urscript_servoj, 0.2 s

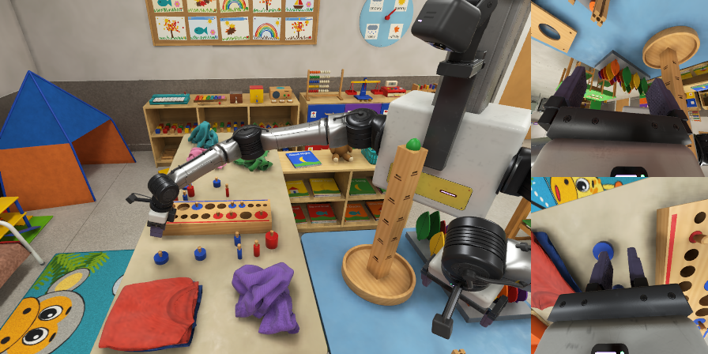R joints 67 60 -78 55 73 -65 43, 588 -638 98, 20 -20 -96, -70 -71 0, 26. L joints 92 41 -87 117 116 -102 -111, 381 161 287, -40 7 -91, -18 -98 0, 94. Torso joints 296. Base. Camera 885 141 754, -63 -59 -51, -69 73 0
servoj([1.1744, 1.0429, -1.3532, 0.9604, 1.2818, -1.1428, 0.7490]) # right
rq_move(184) # right
servoj([1.6069, 0.7199, -1.5207, 2.0467, 2.0173, -1.7827, -1.9388]) # left
rq_move(0) # left
set_torso([0.296])
set_base([0.000, 0.000, 0.0000])

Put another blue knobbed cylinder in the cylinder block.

servoj([1.1728, 0.9766, -1.3535, 0.9268, 1.2556, -1.1418, 0.7855]) # right
servoj([1.6067, 0.7198, -1.5206, 2.0474, 2.0175, -1.7817, -1.9379]) # left
set_base([0.000, 0.000, -0.0002])
